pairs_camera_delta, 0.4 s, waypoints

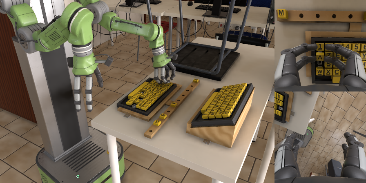R -156 11 860, 6 85 52, -11 52 -85, 126, tips 18 -74 147, 18 74 147, -18 74 147, -18 -74 147. L 150 -47 1271, 31 89 33, -55 45 -70, 17, tips 18 18 131, 18 -14 129, -18 -17 129, -18 17 129. Base. Camera 653, -4 -86 -51

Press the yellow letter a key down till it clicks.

R: position x=+0 y=+0 z=+0 | L: position x=+1 y=-1 z=-2 rotation rx=-0.2 ry=+0.1 rz=-0.2 grip=+13 thumb thumb_x=+0 thumb_y=+4 thumb_z=+0 index index_x=+0 index_y=-8 index_z=+2 middle middle_x=+0 middle_y=-5 middle_z=+2 ring ring_x=+0 ring_y=+5 ring_z=+2 | base forward=+0 left=+0 turn_left=+0.0
